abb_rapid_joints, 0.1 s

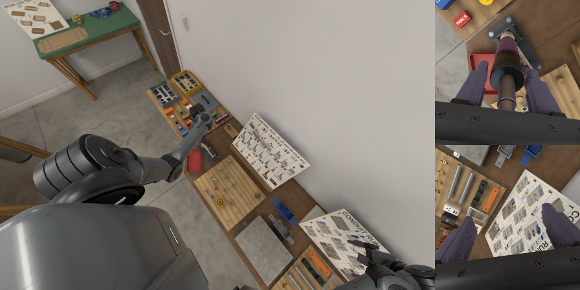R joints 19 10 9 93 16 -114 21, 511 -392 389, 0 0 -100, 74 67 0, 94. L joints 9 6 23 80 65 -92 136, 383 486 225, 0 0 -100, 70 -71 0, 54. Torso joints 746. Base. Camera 195 48 1054, 24 33 -91, 81 -59 0
T_ROB_R: MoveAbsJ [19.3,10.2,9.4,92.6,16.3,-114.2,20.6], vmax, fine, tool0;
T_ROB_R: g_MoveTo 94.0;
T_ROB_L: MoveAbsJ [9.5,5.9,23.1,79.5,65.3,-91.7,135.8], vmax, fine, tool0;
T_ROB_L: g_MoveTo 53.9;
Set_torso [746.0];
Set_base [0.0,0.0,0.0];

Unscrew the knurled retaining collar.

T_ROB_L: MoveAbsJ [7.2,5.3,24.2,82.4,53.4,-92.1,120.2], vmax, fine, tool0;
Set_base [-0.1,0.1,0.0];
